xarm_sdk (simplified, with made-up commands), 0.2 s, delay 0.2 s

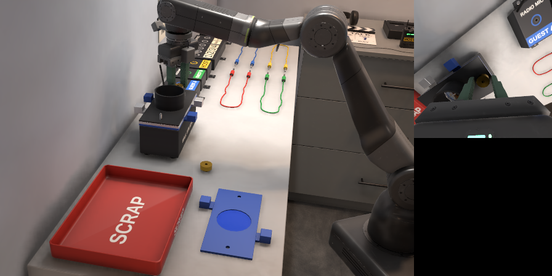R 481 479 972, 0 0 -100, 50 -87 0, 39. Base. Camera -682 848 1483, 81 -32 -48, -35 -94 5
arm.set_servo_cartesian([481.1, 478.9, 971.7, 180.0, -0.2, 29.9])
arm.set_gripper_position(301)
base.move(0.0, 0.0, 0.0)

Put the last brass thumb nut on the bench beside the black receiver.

arm.set_servo_cartesian([481.1, 479.3, 970.3, 179.9, -0.1, 6.5])
arm.set_gripper_position(285)
base.move(-0.2, -0.1, 0.0)
